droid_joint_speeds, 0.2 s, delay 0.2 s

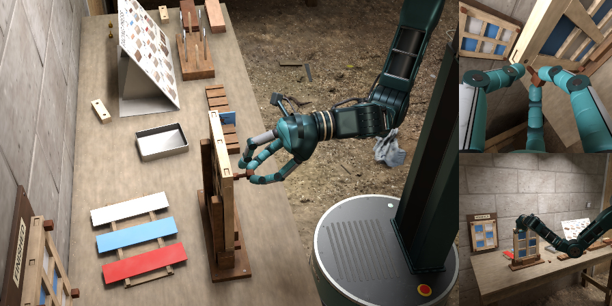R joints -56 33 94 -64 -60 -134, 554 383 1119, 77 5 -64, -64 -5 -77, 21, tips 0 -24 153, 11 7 155, -17 10 156. Torso joints 713. Base. Camera 662 1165 1926, -6 -72 -70, -100 9 -2

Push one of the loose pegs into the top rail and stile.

[0.01, 0.09, -0.13, -0.08, -0.09, 0.09, 0.96, 0.000, 0.000, 0.000, 0.000, 0.000, 0.000, 0.000, 0.000, 0.000, 0.000, 0.000, 0.000, 0.00]
